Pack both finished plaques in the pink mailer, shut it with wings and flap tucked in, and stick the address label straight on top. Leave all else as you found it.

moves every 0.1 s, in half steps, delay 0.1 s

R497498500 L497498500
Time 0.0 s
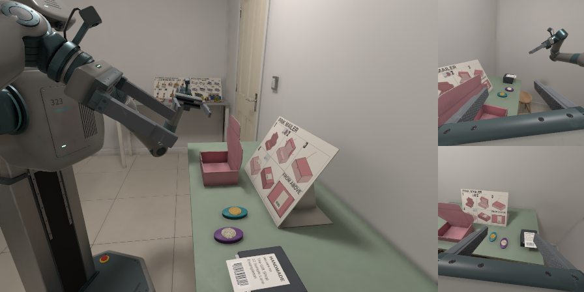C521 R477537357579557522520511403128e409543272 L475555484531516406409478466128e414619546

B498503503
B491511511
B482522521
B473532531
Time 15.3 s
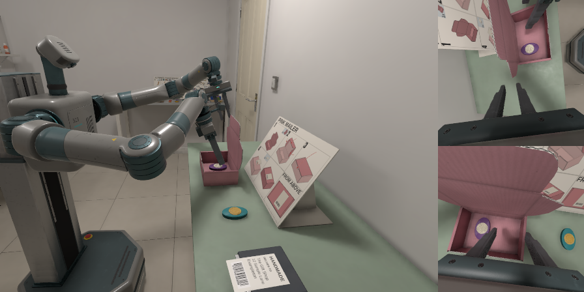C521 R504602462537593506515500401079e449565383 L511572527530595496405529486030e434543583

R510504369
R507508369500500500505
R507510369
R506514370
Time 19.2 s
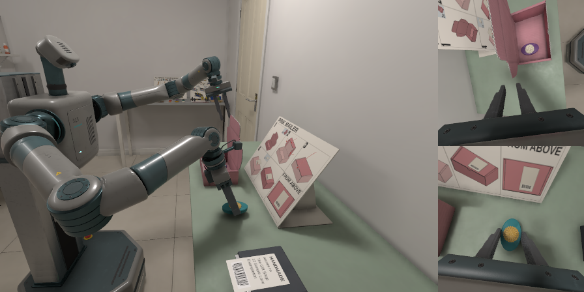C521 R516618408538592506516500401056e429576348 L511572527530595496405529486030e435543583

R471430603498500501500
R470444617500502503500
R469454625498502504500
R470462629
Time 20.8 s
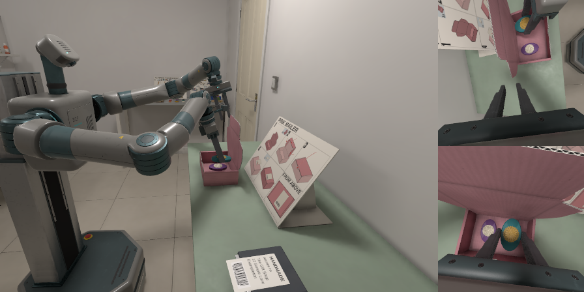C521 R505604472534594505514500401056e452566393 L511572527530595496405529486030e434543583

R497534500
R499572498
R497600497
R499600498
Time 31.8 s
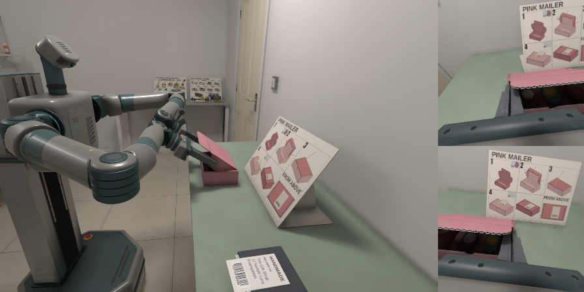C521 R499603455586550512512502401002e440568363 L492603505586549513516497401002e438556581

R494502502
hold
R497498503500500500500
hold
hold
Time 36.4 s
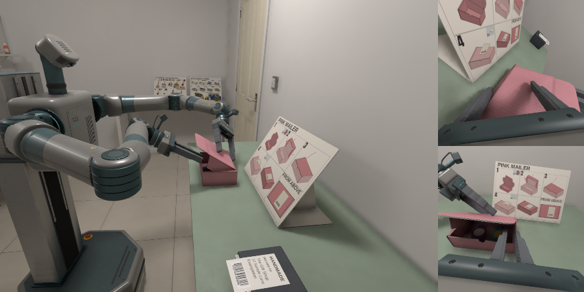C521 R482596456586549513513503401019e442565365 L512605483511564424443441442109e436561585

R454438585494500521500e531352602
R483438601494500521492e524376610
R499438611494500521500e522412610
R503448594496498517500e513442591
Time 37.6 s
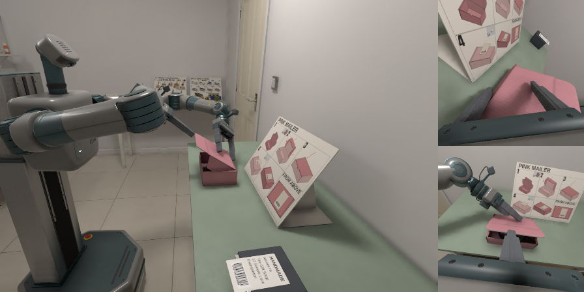C521 R474580481576564511514500401000e449536394 L512605483511564424443441442109e436561585

R510522499500502500500
R507534499
R500538500500500500500
R492544499
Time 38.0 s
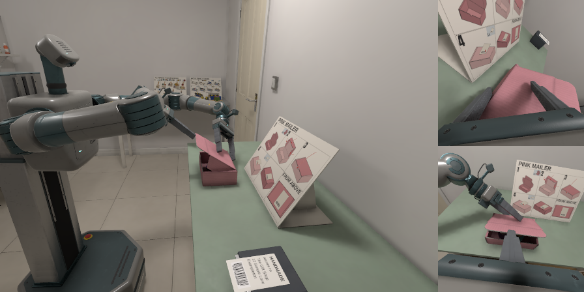C521 R475583481576564510513500401000e449538394 L512605483511564424443441442109e436561585

R490552498
R499560498
R510564499
R523564502e506544495
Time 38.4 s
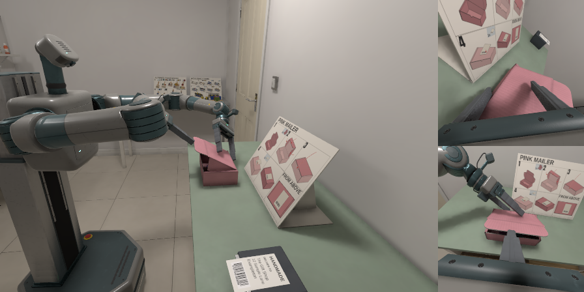C521 R473590481576564511514500401000e450543395 L512605484511565425443442442111e436561585

R534560503
R544552505
R544538505
R542526504
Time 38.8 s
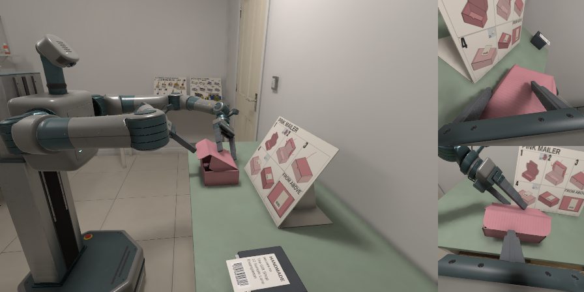C521 R476600482575565510514499401000e451550394 L513605484512564424443442442111e436561585

R539518503 L489502496500502500495
R527518501 L489504499502508493500
R514522498 L486508502501514486496
R499522498 L485510504503516482500
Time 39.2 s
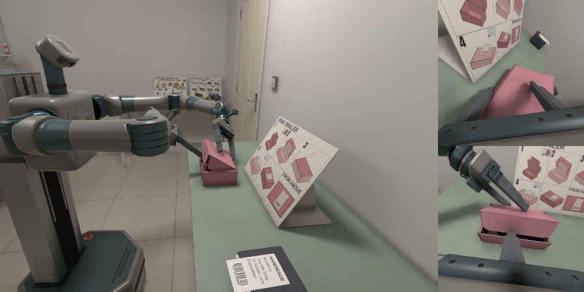C521 R483604482575565510514500401000e452553394 L512605484511564424442442443105e435561586

R493518498 L485510504503518482496
R490512498 L488512505503516482500
R489506496 L488512505504516483500
R484490490e498490491
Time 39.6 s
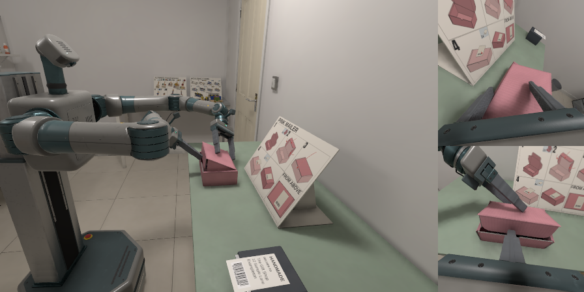C521 R482608482576565510514500401000e452556394 L510606485511564424431450448100e435563587

R475474482 L494508502504508492500
R467462476 L493510504504510489500
R464458476 L490512506505518481500
R472470482 L485514510505524472500
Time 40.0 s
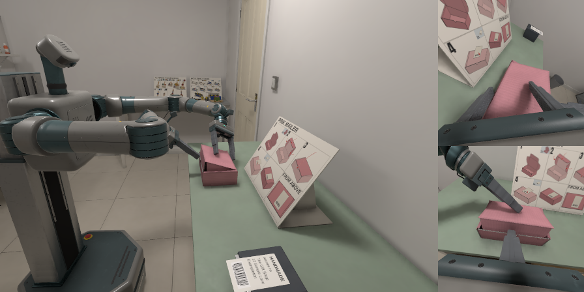C521 R479605480576564511514500401000e451554392 L510608485511564424425455451099e434564588

R485484489500500500500 L485518510506528466500
L485518510506528466500
R499496498 L486516509506526466500
L488512507505520475500
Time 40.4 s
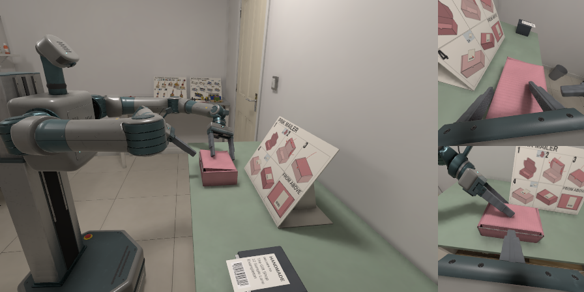C521 R476602478576564511514500401000e451552391 L508610487511564424413469462099e433567590

L491508505503514485500
hold
hold
hold
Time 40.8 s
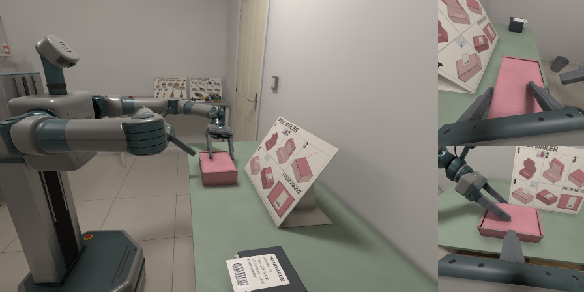C521 R475602478576564511514500401000e451551391 L506611488510564424407479470099e432569591

hold
hold
hold
R500498500
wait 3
R500498456511504504500 L502466506503502495500e502474499
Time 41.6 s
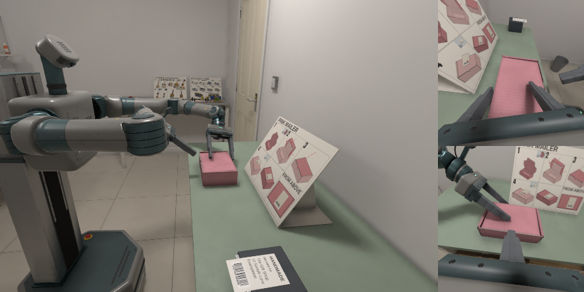C521 R476602478576564511514500401000e451551391 L506611488510564424407479470099e432569591

R502498412524510506510 L503432516505506491500
R502496375533514509507e436530334 L496408532509512482500
R501496364536514509508e416536319 L480410545513520476500
R502496365535514510500e400534318 L472420560517524470500
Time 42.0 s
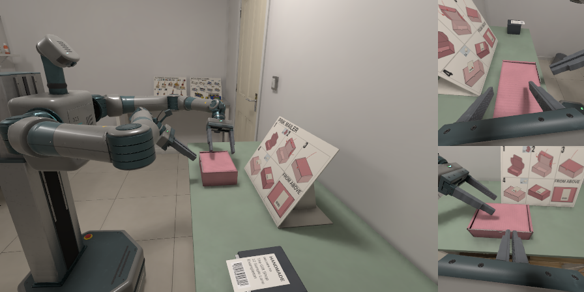C521 R477602465574566515509513401004e446554376 L506602491511566425405485473099e432564592

R503496367535516510505e385534325 L472428566517526470460
R503496367535516510500e370530335 L477450548513520478460
R505494366535516510500e358524350 L488472526508512488460
R503494364535516510500e348524359 L494490508503504497467
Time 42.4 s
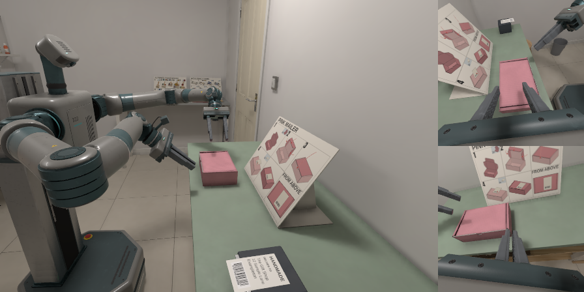C521 R478601443572566522499532405008e429559347 L502591500512570430401502485059e427556598

R503496364535516510504e342520374
R503494367536514509500e336514392 L498498501500500500500
R503494367536514509500e338508409
R503492367536516509500e345504427
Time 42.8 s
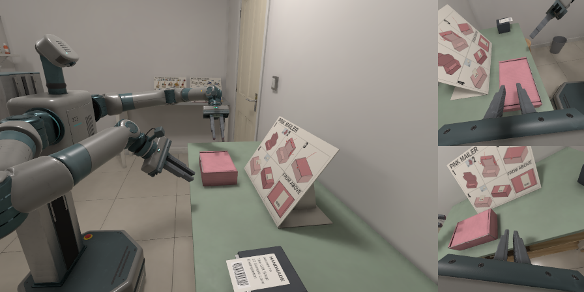C521 R479601420570566529489550414012e403562325 L502591500512571430401503486031e427555599

R503492367535516510505
R503494367535516510500
R506494367535516510500
R509494367535516507500
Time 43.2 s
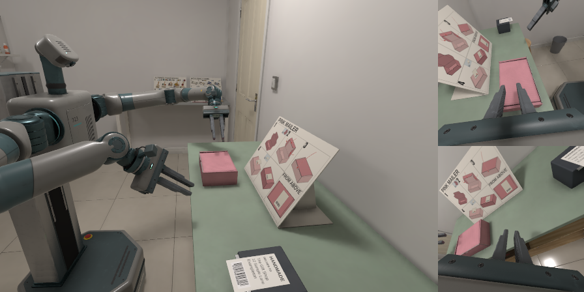C521 R480600399568564536478565427017e378563313 L502590500512571430401503486031e427555599

R513496369535516507504
R519496370535514507500
R523498371535514507500
R528500372535514502500
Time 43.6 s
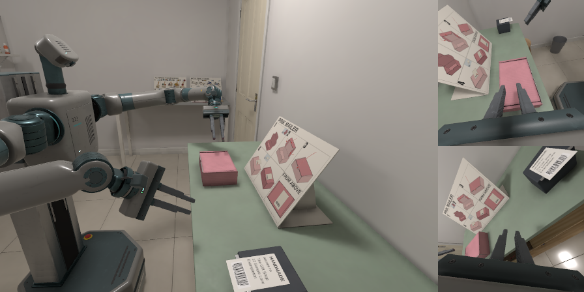C521 R482600377569559542469576444021e362562310 L502590500512571430401503486031e427555599

R531502372536516499504
R537502373535516495500
R541504372535516495503
R545504373536516493500
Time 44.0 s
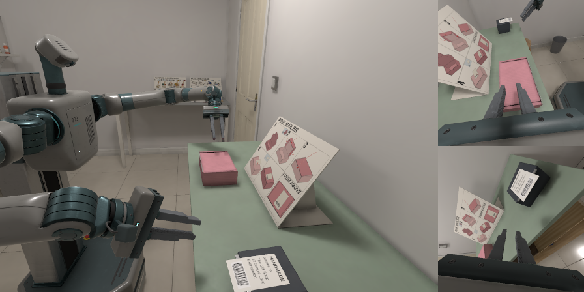C521 R488601356572550548465586463028e356562309 L502590500512571430401503486031e427555599

R548506374536516493500
R549506375536516493500
R547506382533516493500
R534502416523512494500
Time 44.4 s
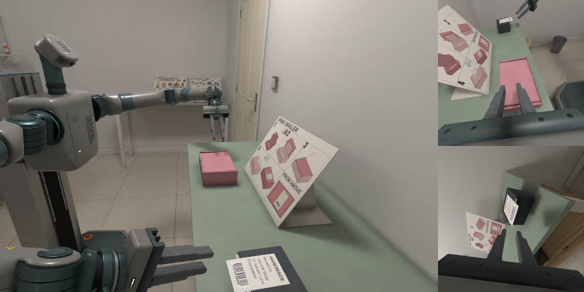C521 R497602335577538551465592485028e359563309 L502590500512571430401503486031e427555599

R517500455512508495503
hold
R499496498
hold
